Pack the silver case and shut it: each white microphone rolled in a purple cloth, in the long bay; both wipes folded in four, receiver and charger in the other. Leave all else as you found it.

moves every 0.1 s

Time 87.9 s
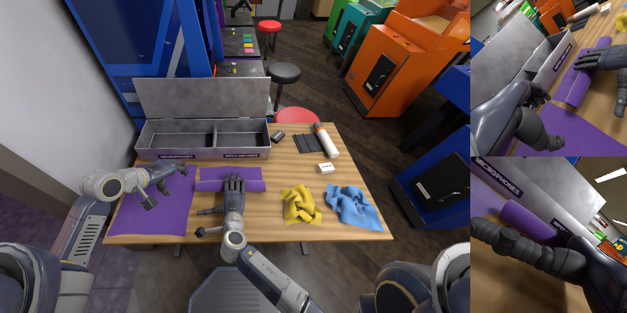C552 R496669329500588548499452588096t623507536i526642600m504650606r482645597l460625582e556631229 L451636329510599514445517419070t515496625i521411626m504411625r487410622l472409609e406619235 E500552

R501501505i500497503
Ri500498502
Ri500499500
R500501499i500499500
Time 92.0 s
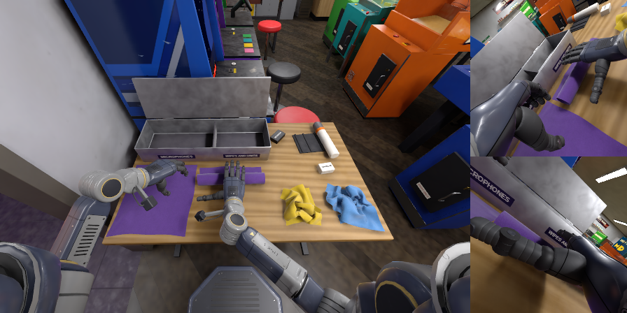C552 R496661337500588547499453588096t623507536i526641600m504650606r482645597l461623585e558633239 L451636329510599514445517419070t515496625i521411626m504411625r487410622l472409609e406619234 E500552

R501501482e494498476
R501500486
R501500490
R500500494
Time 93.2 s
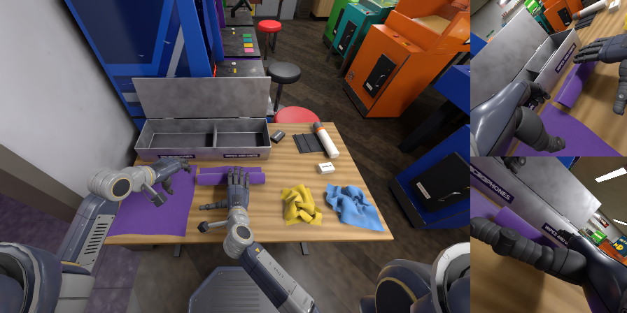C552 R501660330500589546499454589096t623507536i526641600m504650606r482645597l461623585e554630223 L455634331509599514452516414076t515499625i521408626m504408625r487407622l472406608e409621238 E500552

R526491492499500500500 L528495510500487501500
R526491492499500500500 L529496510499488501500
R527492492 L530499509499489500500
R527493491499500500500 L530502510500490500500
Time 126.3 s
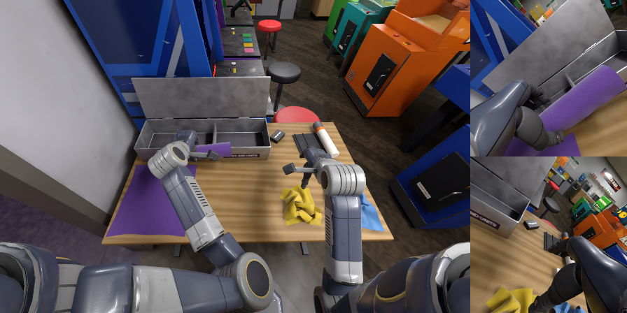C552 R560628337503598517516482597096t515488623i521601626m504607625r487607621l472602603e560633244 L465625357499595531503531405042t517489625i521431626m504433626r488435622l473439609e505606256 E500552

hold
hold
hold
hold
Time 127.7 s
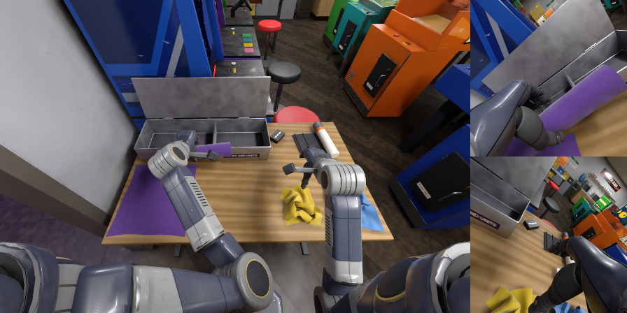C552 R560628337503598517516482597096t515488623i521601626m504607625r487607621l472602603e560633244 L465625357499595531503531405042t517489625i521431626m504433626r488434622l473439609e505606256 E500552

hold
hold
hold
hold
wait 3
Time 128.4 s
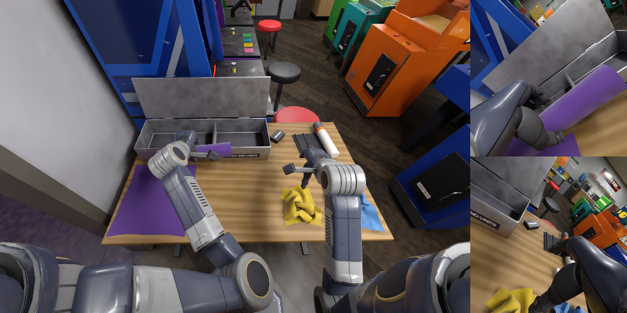C552 R560628337503598517516482597096t515488623i521601626m504607625r487607621l472602603e560633244 L465625357499595531503531405042t517489625i521432626m504433626r488434622l473439609e505606256 E500552

hold
hold
hold
hold
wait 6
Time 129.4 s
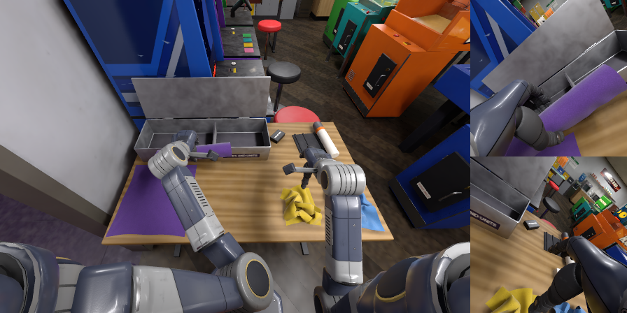C552 R560628337503598517516482597096t515488623i521601626m504607625r487607621l472602603e560633244 L465625357499595531503531405042t517490625i521432626m504433626r488434622l473439609e505606256 E500552

hold
Ll500501500
hold
hold
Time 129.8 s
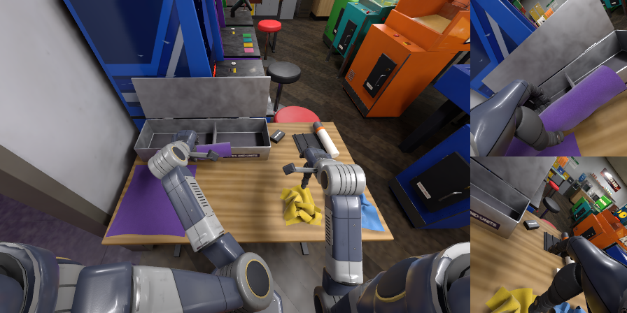C552 R560628337503598517516482597096t515488623i521601626m504607625r487607621l472602603e560633244 L465625357499595531503531405042t517490625i521431626m504433626r488435622l473440609e505606256 E500552

hold
hold
hold
hold
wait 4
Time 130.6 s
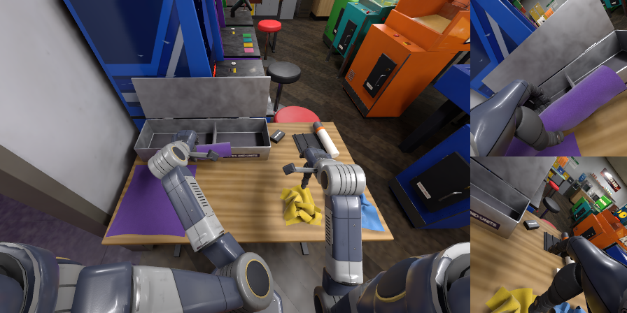C552 R560628337503598517516482597096t515488623i521601626m504607625r487607621l472602603e560633244 L465625357499595531503531405042t517490625i521431626m504433626r488435622l473440609e505606256 E500552

hold
hold
hold
hold
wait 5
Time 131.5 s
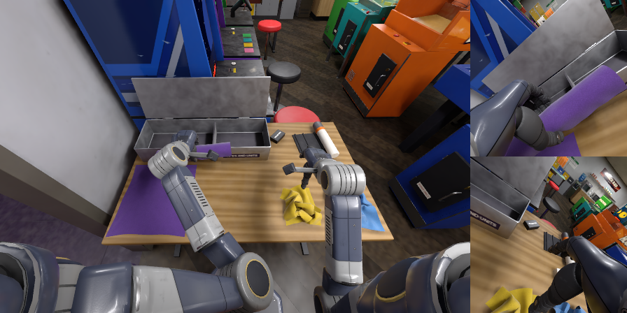C552 R560628337503598517516482597096t515488623i521601626m504607625r487607621l472602603e560633244 L465625357499595531503531405042t517490625i521431626m504433626r488435622l473440609e505606256 E500552

hold
hold
hold
hold
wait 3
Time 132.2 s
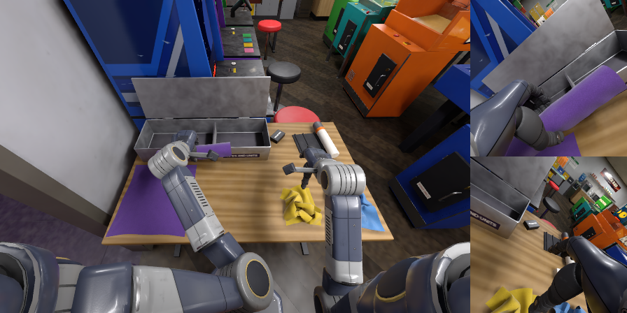C552 R560628337503598517516482597096t515488623i521601626m504607625r487607621l472602603e560633244 L465625357499595531503531405042t517490625i521432626m504433626r488435622l473440609e505606256 E500552

hold
hold
hold
hold
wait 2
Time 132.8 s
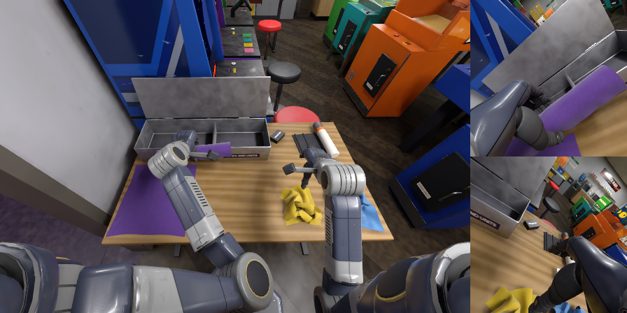C552 R560628337503598517516482597096t515488623i521601626m504607625r487607621l472602603e560633244 L465625357499595531503531405042t517490625i521432626m504433626r488435622l473440609e505606256 E500552

hold
hold
hold
hold
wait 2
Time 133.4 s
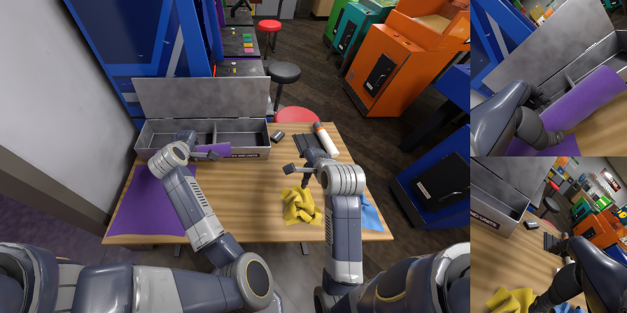C552 R560628337503598517516482597096t515488623i521601626m504607625r487607621l472602603e560633244 L465625357499595531503531405042t517490625i521432626m504433626r488435622l473440609e505606256 E500552

hold
hold
hold
hold
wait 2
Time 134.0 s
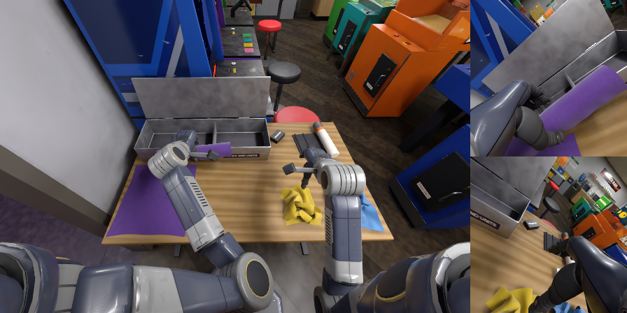C552 R560628337503598517516482597096t515488623i521601626m504607625r487607621l472602603e560633244 L465625357499595531503531405042t517490625i521432626m504433626r488435622l473440609e505606256 E500552

hold
hold
hold
hold
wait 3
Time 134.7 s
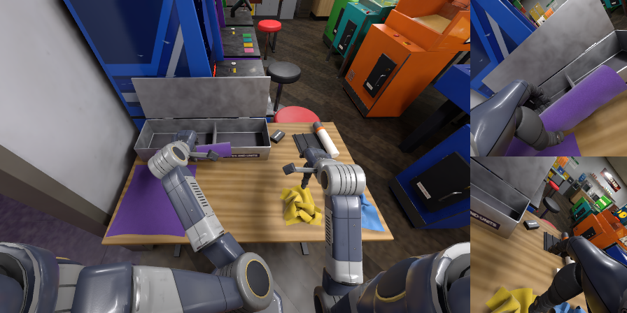C552 R560628337503598517516482597096t515488623i521601626m504607625r487607621l472602603e560633244 L465625357499595531503531405042t517490625i521432626m504433626r488435622l473440609e505606256 E500552

hold
hold
hold
hold
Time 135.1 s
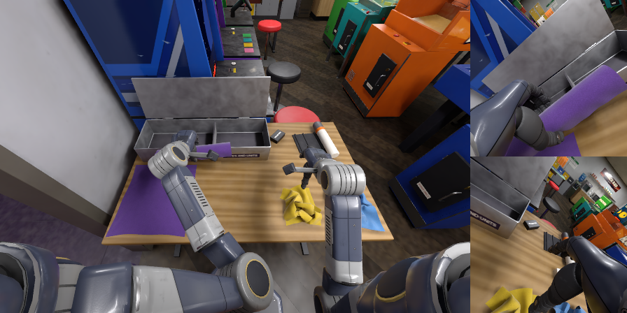C552 R560628337503598517516482597096t515488623i521601626m504607625r487607621l472602603e560633244 L465625357499595531503531405042t517490625i521432626m504433626r488435622l473440609e505606256 E500552

hold
hold
hold
hold
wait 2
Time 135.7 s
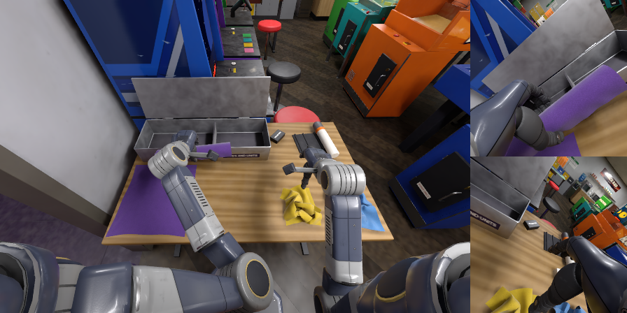C552 R560628337503598517516482597096t515488623i521601626m504607625r487607621l472602603e560633244 L465625357499595531503531405042t517490625i521432626m504433626r488435622l473440609e505606256 E500552

hold
hold
hold
Le497503500
Le494506500
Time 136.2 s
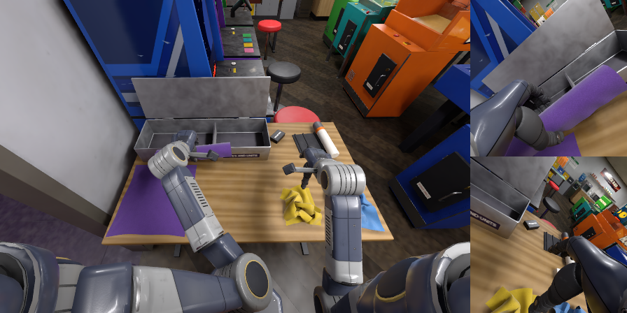C552 R560628337503598517516482597096t515488623i521601626m504607625r487607621l472602603e560633244 L465625357499595531503531405042t517490625i521432626m504433626r488435622l473440609e504607255 E500552

hold
hold
hold
hold
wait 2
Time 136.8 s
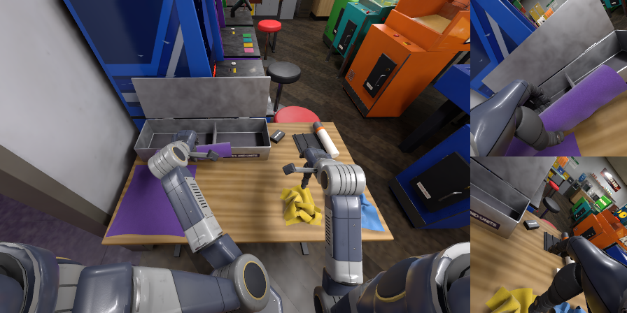C552 R560628337503598517516482597096t515488623i521601626m504607625r487607621l472602603e560633244 L465625357499595531503531405042t517490625i521432626m504433626r488434622l473440609e503608255 E500552

hold
hold
hold
hold
hold
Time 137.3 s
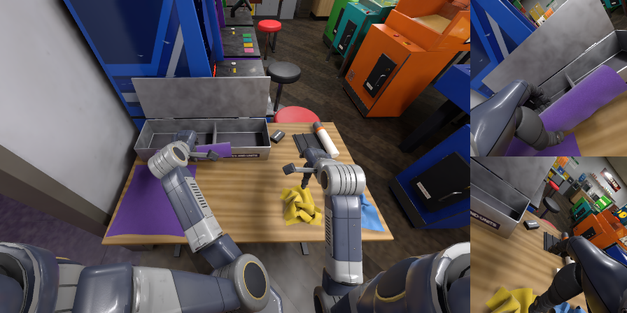C552 R560628337503598517516482597096t515488623i521601626m504607625r487607621l472602603e560633244 L465625357499595531503531405042t517490625i521432626m504433626r488434622l473440609e503608255 E500552

hold
hold
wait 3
L499502494
L499506488500501500500
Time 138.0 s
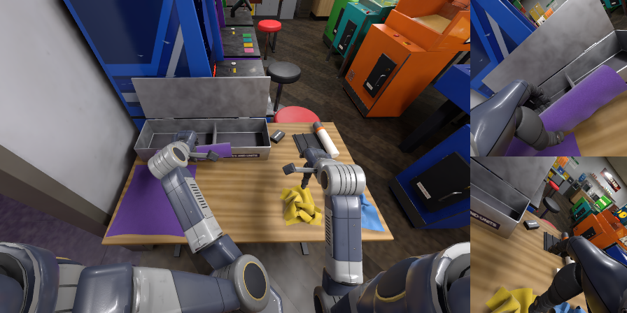C552 R560628337503598517516482597096t515488623i521601626m504607625r487607621l472602603e560633244 L465626356499595531503531405042t517490625i521432626m504433626r488434622l473440609e503608254 E500552

L498509482
L496511479500501500500
L495511480499501500500
L493510483499501500500
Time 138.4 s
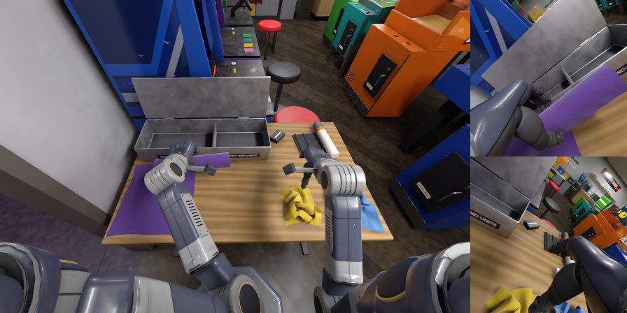C552 R560628337503598517516482597096t515488623i521601626m504607625r487607621l472602603e560633244 L463631349499595531501531405042t517490625i521432626m504433626r488434622l473440609e500613246 E500552

L489509485
L485508487
L483506489
L482504491
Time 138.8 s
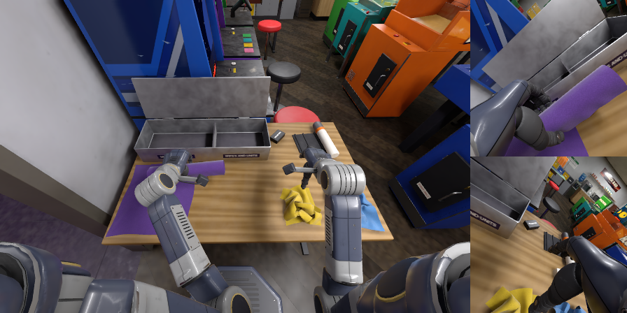C552 R560628337503598517516482597096t515488623i521601626m504607625r487607621l472602603e560633244 L457634343500595530501530405042t517490625i521432626m504433626r488434622l473440609e496616242 E500552

L485503494
L489502496
L494500498
L497499498
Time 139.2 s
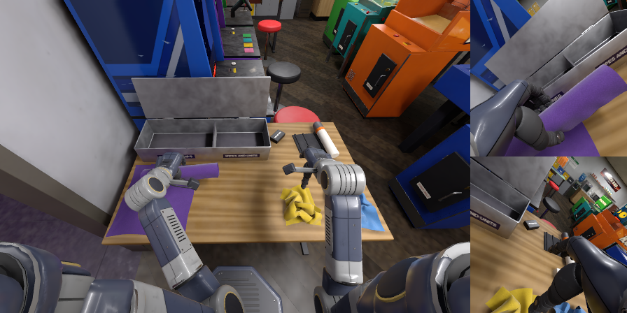C552 R560628337503598517516482597096t515488623i521601626m504607625r487607621l472602603e560633244 L453636342500595530501530405042t517490625i521432626m504433626r488434622l473440609e493619242 E500552

hold
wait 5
L500499499
hold
hold
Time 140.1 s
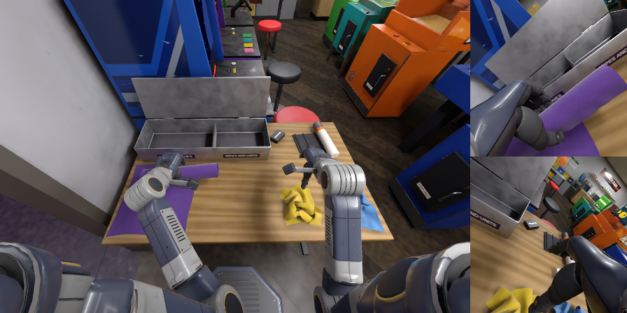C552 R560628337503598517516482597096t515488623i521601626m504607625r487607621l472602603e560633244 L453636342500595530501530405042t517490625i521432626m504433626r488434622l473440609e492619242 E500552

hold
hold
hold
hold
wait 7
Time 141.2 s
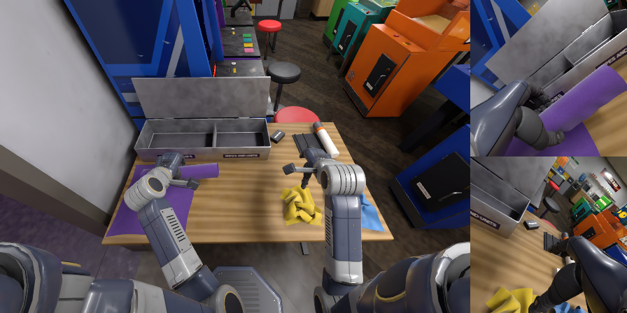C552 R560628337503598517516482597096t515488623i521601626m504607625r487607621l472602603e560633244 L453636342500595530501530405042t517490625i521432626m504433626r488434622l473440609e492619242 E500552

hold
hold
hold
hold
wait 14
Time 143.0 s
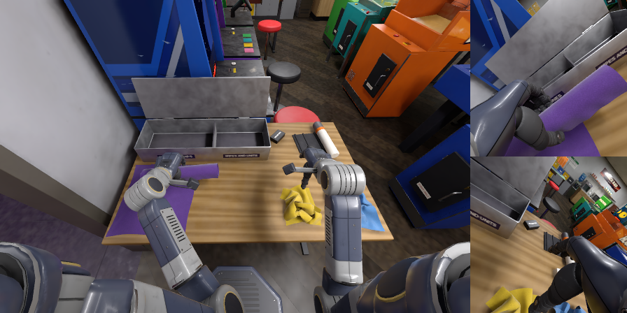C552 R560628337503598517516482597096t515488623i521601626m504607625r487607621l472602603e560633244 L453636342500595530501530405042t518490625i521432626m504433626r488434622l473439609e492619242 E500552

hold
hold
hold
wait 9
Le484510493
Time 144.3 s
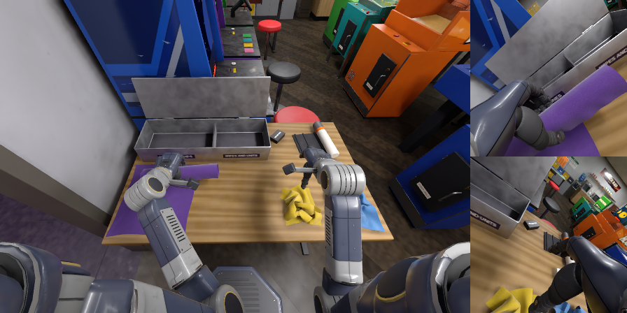C552 R560628337503598517516482597096t515488623i521601626m504607625r487607621l472602603e560633244 L453636342500595530501530405042t518490625i521432626m504433626r488434622l473439609e492619242 E500552

Le470518488
Le466518488
Le467516490
Le468513491
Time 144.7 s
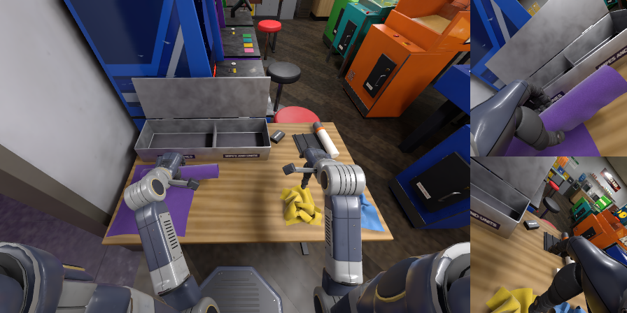C552 R560628337503598517516482597096t515488623i521601626m504607625r487607621l472602603e560633244 L453636342500595530501530405042t518490625i521432626m504433626r488434622l473439609e479626237 E500552

L500500499e469511493
Le470509494
L499497500500501500500e469509498
L495492503e463509506
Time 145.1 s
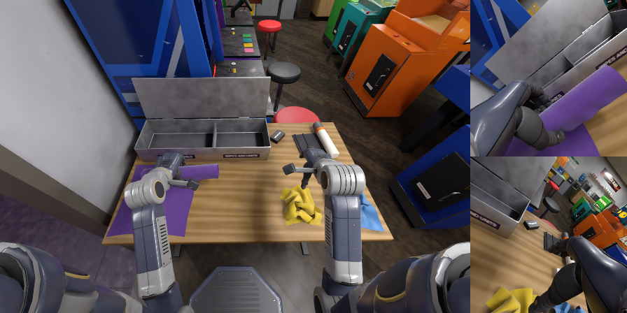C552 R560628337503598517516482597096t515488623i521601626m504607625r487607621l472602603e560633244 L453636342500595530500530405042t518490625i521432626m504433626r488434622l473439609e466630235 E500552

L491486507500502500500e451509514
L487482512500504500500e431506523
L484481516500504500500
L486482520500504499500
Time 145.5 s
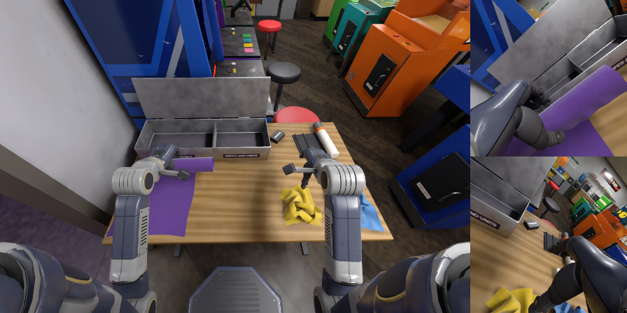C552 R560628337503598517516482597096t515488623i521601626m504607625r487607621l472602603e560633244 L448629347501595530496530405042t518490625i521432626m504433626r488434622l473440609e439632244 E500552

L487486521500503500500
L490490523
L491493526501500500500
L491494528
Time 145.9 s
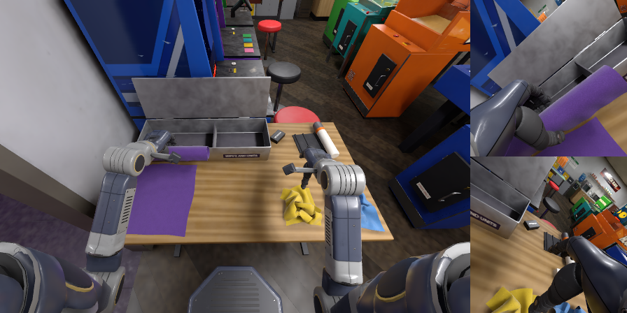C552 R560628337503598517516482597096t515488623i521601626m504607625r487607621l472602603e560633244 L443625358502595530494530405042t518490625i521432626m504433626r488434622l473440609e422627255 E500552

L491495529
L492496531
L494497531
L496497530
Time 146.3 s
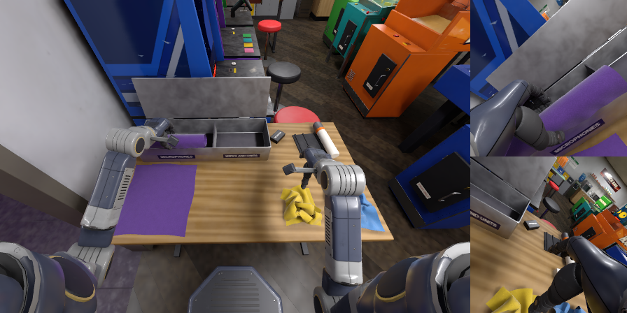C552 R560628337503598517516482597096t515488623i521601626m504607625r487607621l472602603e560633244 L440624372502595530494530405042t518490625i521432626m504433626r488434622l473440609e415621267 E500552

L498498530
L498500531e493485524
L499502531e495484524
L499504531e498485523
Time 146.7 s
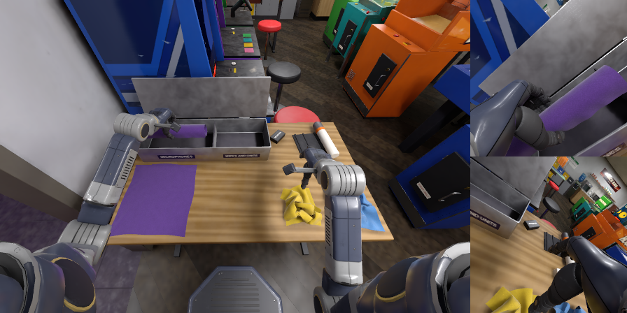C552 R560628337503598517516482597096t515488623i521601626m504607625r487607621l472602603e560633244 L439624386502595530494530405042t518490625i521432626m504433626r488434622l473440609e412614277 E500552

L499505530i500516495
L499506527
L500509522
L500513516
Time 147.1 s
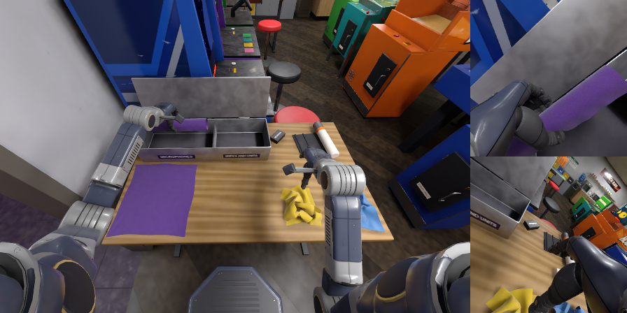C552 R560628337503598517516482597096t515488623i521601626m504607625r487607621l472602603e560633243 L438628398502595530494530405042t518490625i521432626m504433626r488434622l473440609e413609286 E500552

L500515510
L500513506
L500510503
L501505500
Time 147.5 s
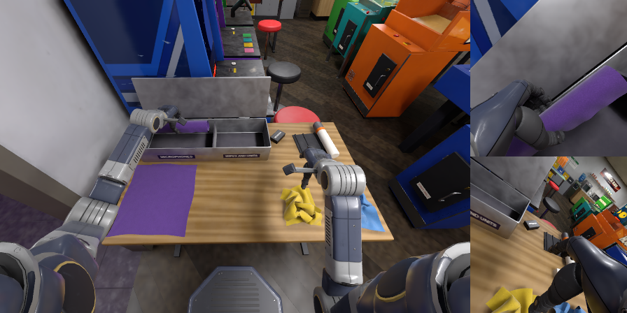C552 R560628337503598517516482597096t515488623i521601626m504607625r487607621l472602603e560633243 L438634402502595530494530405042t518490625i521432626m504433626r488434622l473440609e415609287 E500552

L501500499
hold
hold
hold
hold
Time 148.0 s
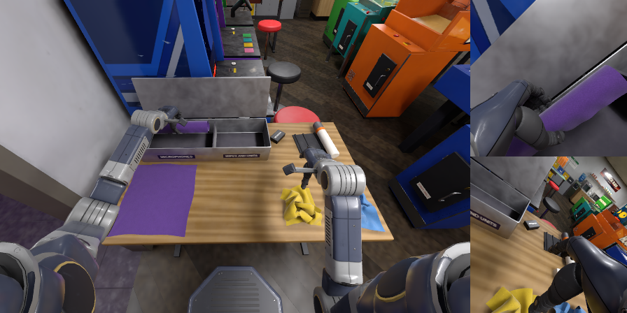C552 R560628337503598517516482597096t515488623i521601626m504607625r487607621l472602603e560633244 L438635402502595530494531405042t518490625i521433626m504433626r488434622l473440609e415609287 E500552

hold
L501497498
hold
L500498499
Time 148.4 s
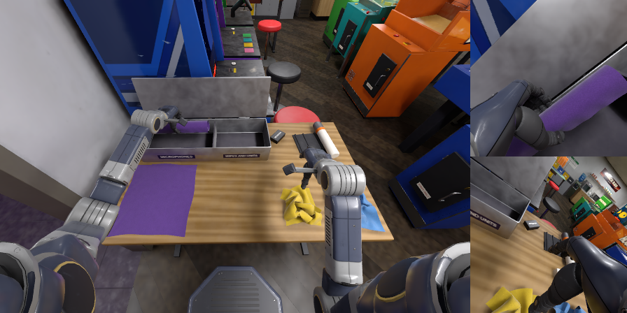C552 R560628337503598517516482597096t515488623i521601626m504607625r487607621l472602603e560633244 L438634402502595530494530405042t518490625i521433626m504433626r488434622l473440609e415609287 E500552

hold
hold
hold
hold
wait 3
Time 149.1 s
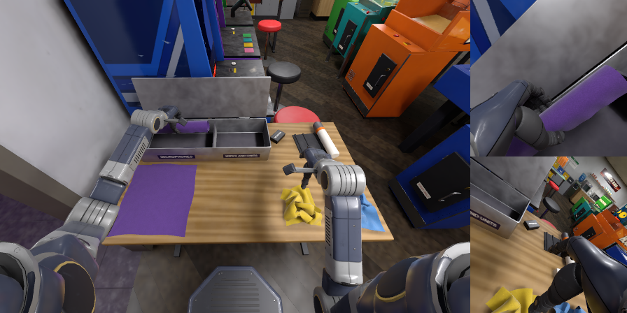C552 R560628337503598517516482597096t515488623i521601626m504607625r487607621l472602603e560633244 L438634402502595530494531405042t518490625i521433626m504433626r488434622l473440609e415609287 E500552

hold
hold
hold
hold
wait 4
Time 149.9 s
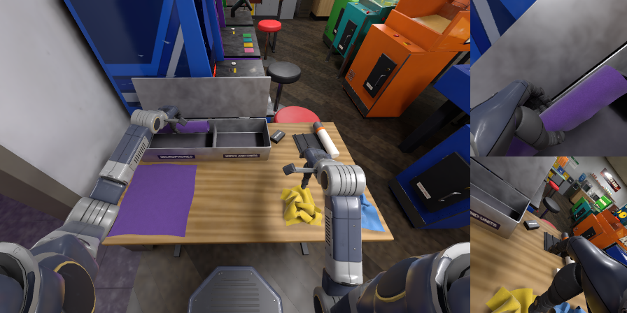C552 R560628337503598517516482597096t515488623i521601626m504607625r487607621l472602603e560633244 L438634402502595530494530405042t518490625i521433626m504433626r488434622l473440609e415609287 E500552

hold
hold
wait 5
L501502500
L501506501
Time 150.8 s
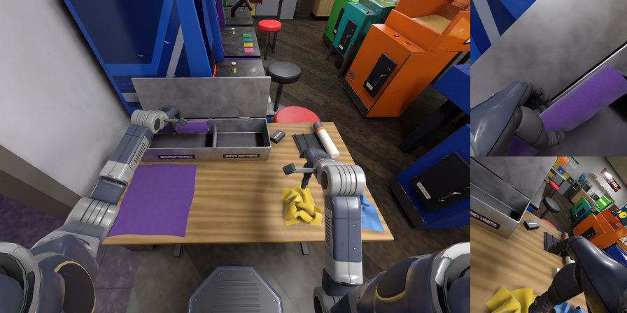C552 R560628337503598517516482597096t515488623i521601626m504607625r487607621l472602603e560633244 L438635402502595531494531405042t518490625i521433626m504433626r488434622l473440609e415609287 E500552

L501510502
L500513503
L500515503
L501515502
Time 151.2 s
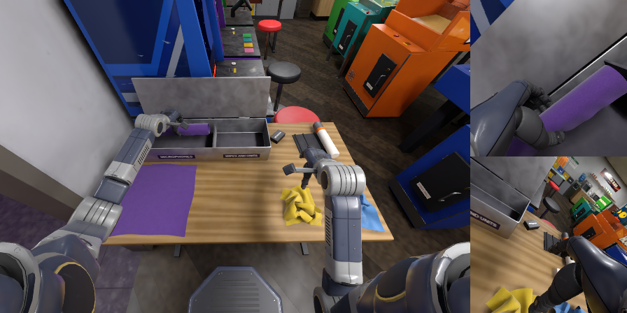C552 R560628337503598517516482597096t515488623i521601626m504607625r487607621l472602603e560633244 L438641404502595530494530405042t518490625i521433626m504433626r488434622l473440609e417610288 E500552

L501514501
L500514500
L500514500
L501515499
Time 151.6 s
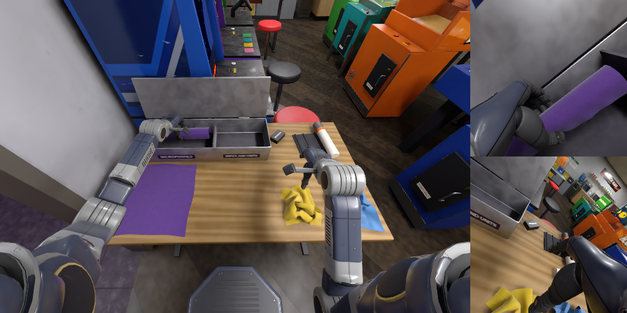C552 R560628337503598517516482597096t515488623i521601626m504607625r487607621l472602603e560633244 L438648405502595530494530405042t518490625i521433626m504433626r488434622l473440609e418611288 E500552

L501513499
L501511498
L500508498e499499501
L500505498
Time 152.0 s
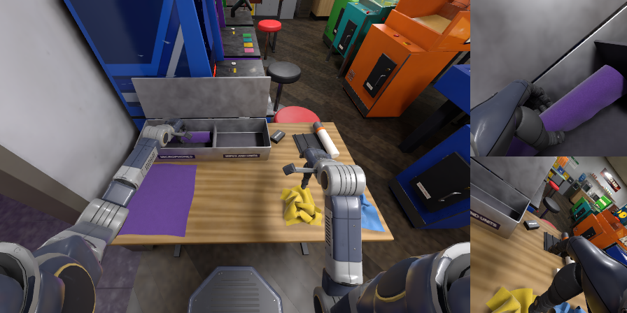C552 R560628337503598517516482597096t515488623i521601626m504607625r487607621l472602603e560633244 L439654404502595530494530405042t518490625i521433626m504433626r488434622l473440609e419611287 E500552

hold
hold
hold
hold
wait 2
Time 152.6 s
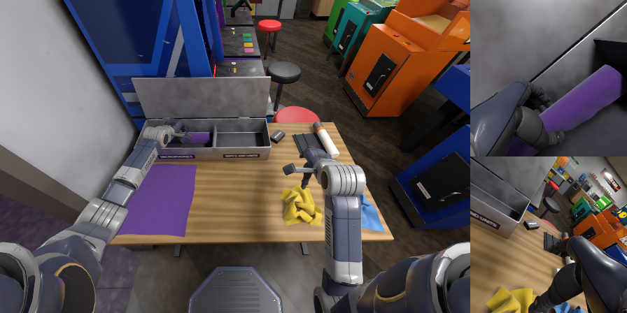C552 R560628337503598517516482597096t515488623i521601626m504607625r487607621l472602603e560633244 L439654404502595530494531405042t518490625i521433626m504434626r488434622l473440609e419611287 E500552

L500500499
L500502499
L501503498
L501502498
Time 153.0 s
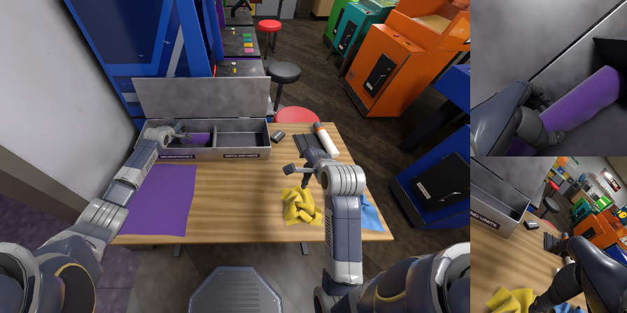C552 R560628337503598517516482597096t515488623i521601626m504607625r487607621l472602603e560633244 L439655404502595531494531405042t518490625i521433626m504433626r488434622l473440609e419612287 E500552

hold
hold
hold
L500502498
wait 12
L500500497t499466494i499516496
